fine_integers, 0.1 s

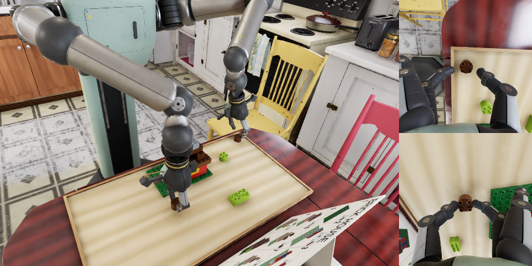R 640 -44 813, 0 0 -100, -100 5 0, 25, tips 0 -23 144, 23 93 138, 0 20 146, -23 89 140. L 462 339 818, 1 24 -97, 100 -3 0, 43, tips 0 31 145, 23 -101 131, 0 -29 147, -23 -103 129. Base. Camera 1050 -279 1411, -65 47 -60, 55 83 7
63957,-4410,81278,21626,-22740,15,2499,0,-2261,14432,2303,9253,13758,0,2008,14615,-2303,8919,13982,46246,33859,81841,-21299,-20586,-2611,4291,0,3137,14491,2303,-10107,13059,0,-2923,14654,-2303,-10252,12893,0,0,0

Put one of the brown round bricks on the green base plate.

61616,-4070,84496,21815,-22539,16,994,0,72,13468,2303,8953,13958,0,-1690,12716,-2303,9000,13887,46217,33847,81864,-21301,-20589,-2612,4288,0,3130,14500,2303,-10353,12820,0,-2920,14648,-2303,-10172,12955,2,13,3
